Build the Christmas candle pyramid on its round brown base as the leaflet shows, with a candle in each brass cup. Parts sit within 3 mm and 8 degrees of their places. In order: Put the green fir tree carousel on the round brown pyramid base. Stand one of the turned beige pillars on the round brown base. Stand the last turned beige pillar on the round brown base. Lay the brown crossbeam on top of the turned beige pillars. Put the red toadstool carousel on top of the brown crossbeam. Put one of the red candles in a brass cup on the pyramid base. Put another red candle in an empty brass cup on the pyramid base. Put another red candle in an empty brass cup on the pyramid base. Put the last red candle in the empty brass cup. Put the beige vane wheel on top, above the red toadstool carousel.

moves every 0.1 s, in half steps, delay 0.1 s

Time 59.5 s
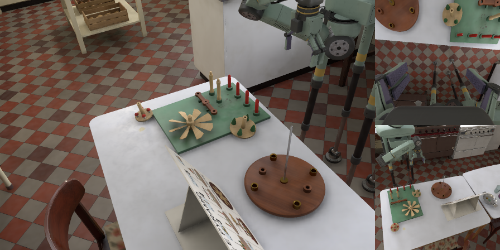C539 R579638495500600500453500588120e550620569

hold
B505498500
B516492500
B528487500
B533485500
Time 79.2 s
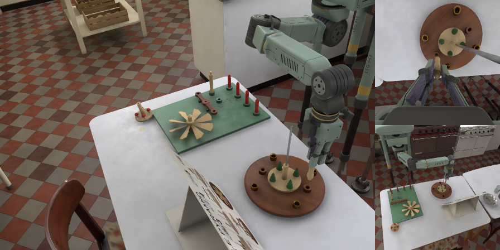C539 R572673413499600500468500595015e547618500

hold
hold
hold
R499508499
R499516499
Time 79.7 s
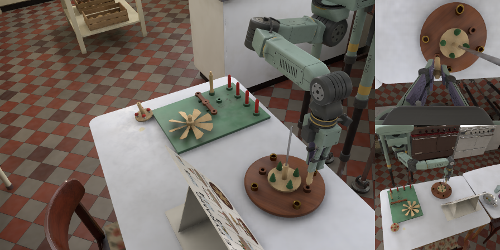C539 R572675413499600499468500595015e547619500

R499520499
R500520500
R500520500
R500520500
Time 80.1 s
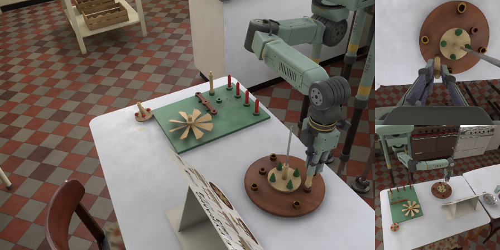C539 R572679412499600499468500595015e547621499

hold
hold
hold
R500500500500500500521
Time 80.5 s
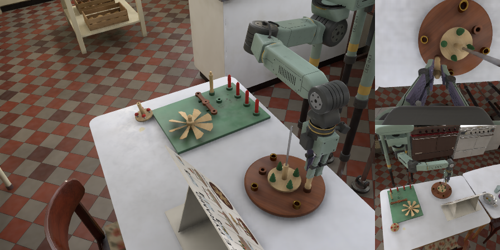C539 R572681412499600499468500595015e546621499

hold
hold
hold
hold
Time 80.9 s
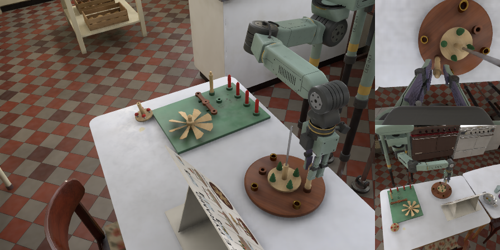C539 R572681412499600499468500595035e546621499

hold
hold
hold
R500470500
R500438503
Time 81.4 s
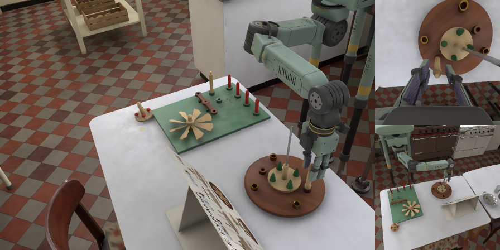C539 R572679412499600499468500595036e547620499

R502418518
R499414538500502500500
R492424565500504500500
R490444588
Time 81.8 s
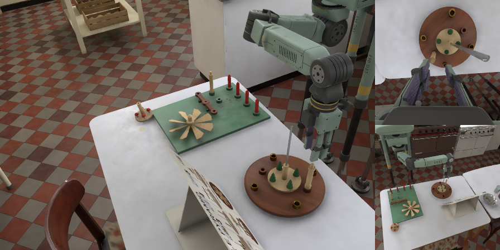C539 R571661420498600499469501595036e545611507

R489460601501504499500
R485468605
R480474606501504499500
R478478609
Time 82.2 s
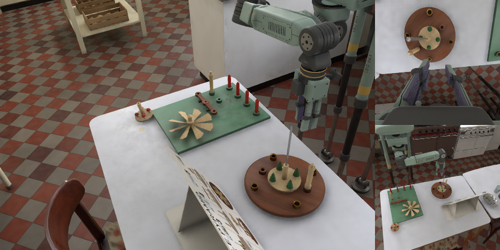C539 R568654442498600498471501596036e538607527

R475482609504504499500
R473486605e487494602
R469490604501502499500e492500606
R465492605501504499500
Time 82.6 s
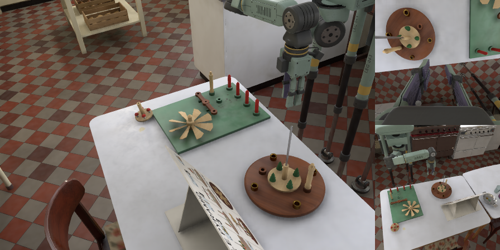C539 R562650465499600498473501596036e534606550

R462494605
R459496605503504500500
R456498602503504500500
R452500601
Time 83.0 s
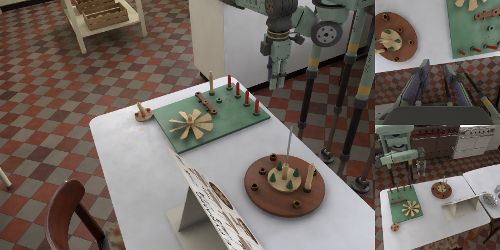C539 R553649487499600499476501597036e535610573

R449504598501502499500e527526601
R448506597501504499500e545502603
R445506597501504499500e549504598
R441508596501504499500e554502588
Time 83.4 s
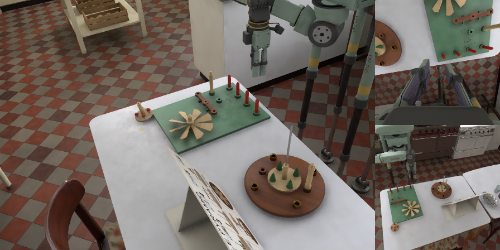C539 R541650508499600499478501598036e543613596

R438512590e553500574
R435512590503504500500e549508567
R435516587e550500557
R430520586501504501500e547500549
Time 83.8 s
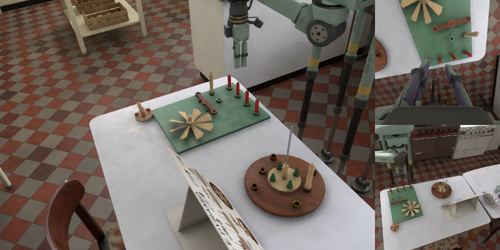C539 R526654529500600500481501598036e554614611

R432524582501504501500e533518541
R429532579e530512532
R430544572501502501500e529500525
R437550565501504501500e517512520
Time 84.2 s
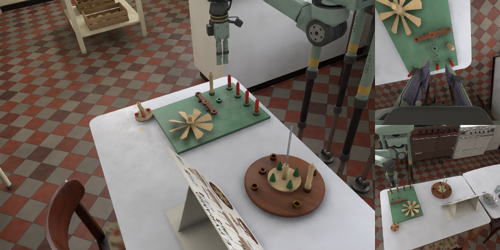C539 R511661545500600500483500599036e561616618

R455552546e506524514
R472550526e502524510
R489530509
R496510501
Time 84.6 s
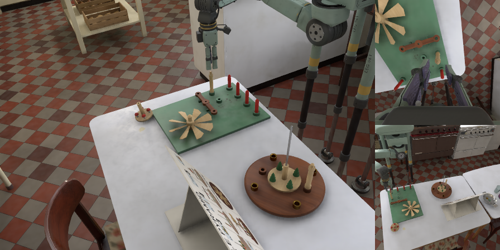C539 R506669550500600500484500599036e561621620

hold
R501500499500502500500
R501500499
hold
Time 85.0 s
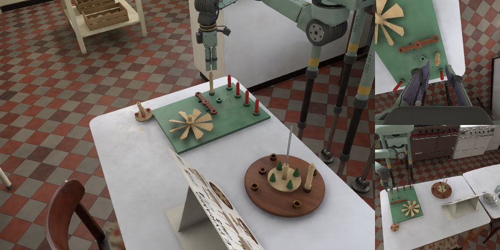C539 R506669550500600500485500599036e561621620

R500504500
R500524500
R501548499
R501558499
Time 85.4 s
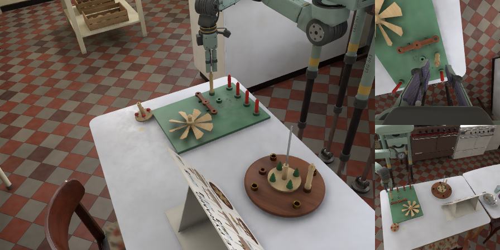C539 R506676550500600500485500599036e561623621

R501554501
R500540500
R500526500
R500510500
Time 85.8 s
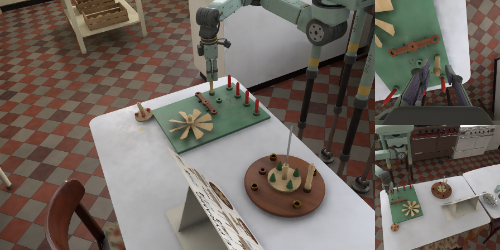C539 R506683550500600500485500599036e561627621

hold
R500500500
R500500500500500500472
hold
hold
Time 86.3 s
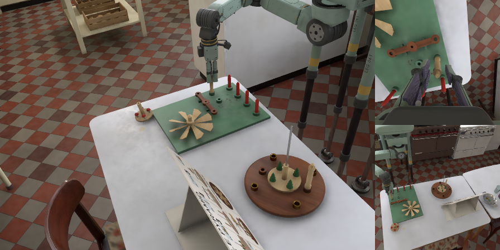C539 R506684550500600500485500599032e561628622

hold
hold
hold
hold
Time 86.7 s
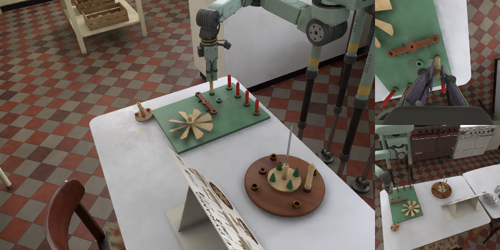C539 R506684550500600500485500599016e561628622

hold
hold
hold
R500470500
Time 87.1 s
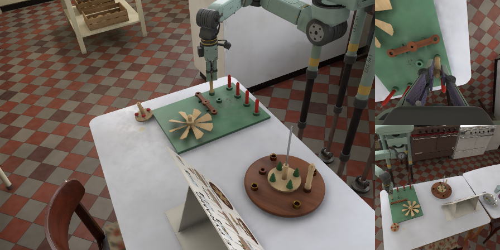C539 R506683550500600500485500599015e561628622

R501438496
R508420472
R516422443
R521438420
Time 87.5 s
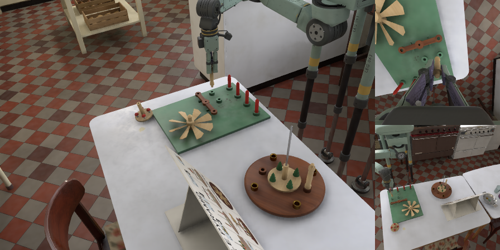C539 R508669544500600500485500599015e559620618

R526454411
R527468412
R523478422
R513488452
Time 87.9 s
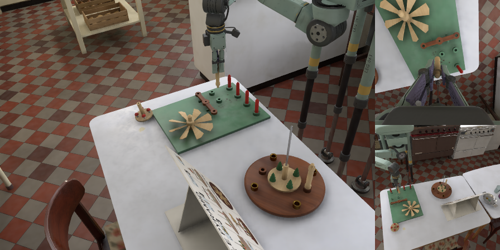C539 R514661524500600501485499599015e551613607

hold
hold
hold
R508496472
